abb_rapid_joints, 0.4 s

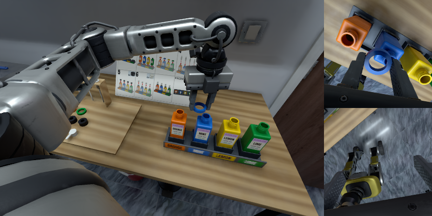R joints 149 47 -102 101 136 -113 59, 310 -212 444, 0 0 -100, 0 -100 0, 110. L joints 89 39 -80 102 -88 100 -77, 438 154 184, -1 0 -100, 64 -77 -1, 40. Torso joints 479. Base. Head 37 42. Camera 107 50 469, 59 45 -67, 60 -80 0
T_ROB_R: MoveAbsJ [148.8,47.2,-101.6,100.8,136.4,-113.1,59.3], vmax, fine, tool0;
T_ROB_R: g_MoveTo 110.0;
T_ROB_L: MoveAbsJ [89.4,39.5,-79.9,102.2,-88.0,100.0,-77.3], vmax, fine, tool0;
T_ROB_L: g_MoveTo 40.0;
Set_torso [479.4];
Set_base [0.0,0.0,0.0];
Set_head [37.0,42.1];

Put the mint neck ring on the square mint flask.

T_ROB_R: MoveAbsJ [148.8,47.2,-101.7,100.8,136.4,-113.1,59.3], vmax, fine, tool0;
T_ROB_L: MoveAbsJ [89.6,34.5,-80.0,98.5,-88.6,99.8,-77.6], vmax, fine, tool0;
T_ROB_L: g_MoveTo 29.5;
Set_base [-0.2,0.0,0.0];
Set_head [36.8,42.0];
